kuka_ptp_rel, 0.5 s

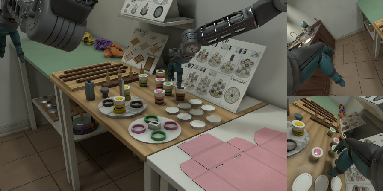R joints -45 15 -5 111 -32 -49 76, 224 -338 106, -1 0 -100, 73 -68 -1, 69, tips 15 5 124, 24 89 126, 7 88 125, -10 40 66. L joints 28 15 -32 82 9 -66 31, 632 148 282, 0 0 -100, -100 0 0, 96, tips 15 12 123, 21 -106 124, 4 -106 125, -13 -107 122. Torso joints 768. Base. Camera -246 750 551, 46 -79 -40, -87 -50 -1

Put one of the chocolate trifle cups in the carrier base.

R: PTP_REL {A1 0.93, A2 -1.96, A3 4.57, A4 -2.79, A5 1.42, A6 -1.66, A7 4.46}
